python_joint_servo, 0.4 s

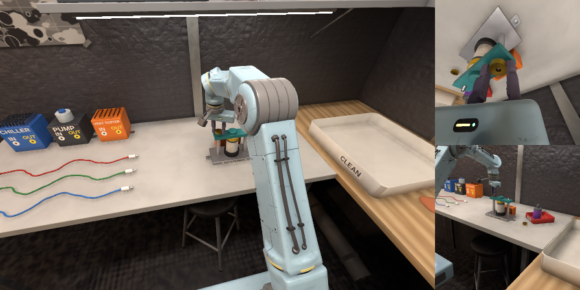R joints -2 34 4 75 -26 84 9, 637 42 987, 0 1 -100, 47 88 1, 29. Torso joints 427. Base. Head -12 40. Camera 23 167 1425, 75 -16 -64, -21 -98 0
arm.servo_j([-0.029, 0.601, 0.069, 1.312, -0.455, 1.459, 0.164])
arm.gripper.move(0.029)
torso.move(0.427)
base.move(0.000, 0.000, 0.000)
head.move(-0.215, 0.692)

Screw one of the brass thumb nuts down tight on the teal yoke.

arm.servo_j([-0.133, 0.621, -0.148, 1.282, -0.319, 1.478, 0.938])
arm.gripper.move(0.000)
head.move(-0.216, 0.692)
